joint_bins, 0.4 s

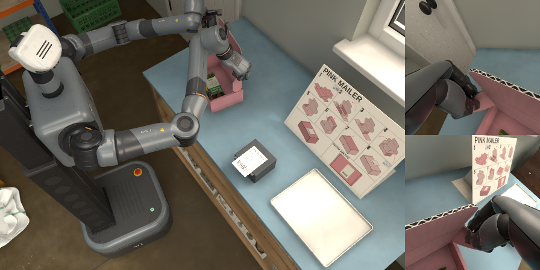R joints 77 26 -61 77 49 -101 117, 689 -25 204, 6 22 -97, 56 -81 -15, 0, tips 17 39 123, 24 52 125, 6 53 123, -13 42 57. L joints 54 38 -34 87 32 -105 95, 690 228 201, 6 -23 -97, -54 -83 16, 0, tips 17 -38 123, 24 -52 124, 6 -52 123, -13 -42 58. Torso joints 566. Base. Camera 253 -836 1288, 15 49 -86, 91 -40 -7

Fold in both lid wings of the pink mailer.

119 121 145 129 130 113 179 0 128 128 128 128 128 128 128 128 128 128 128 128 122 115 144 129 124 109 176 1 128 128 128 128 128 128 128 127 129 128 127 128 128 128 128 128
